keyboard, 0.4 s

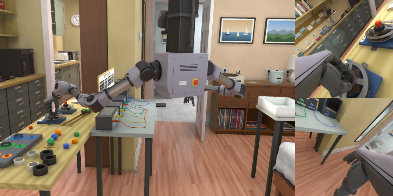R 366 503 2076, 0 100 0, -45 0 89, 96, tips 15 -12 123, 26 105 124, 5 106 125, -16 106 122, -40 102 103. L -648 490 1684, -2 100 0, 89 2 -45, 28, tips 16 -20 124, 22 -64 126, 5 -63 124, -12 -42 56, -28 -39 51. Base. Camera 555, 0 22 98, 100 -2 0

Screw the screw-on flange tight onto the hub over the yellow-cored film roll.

L> e24 x15
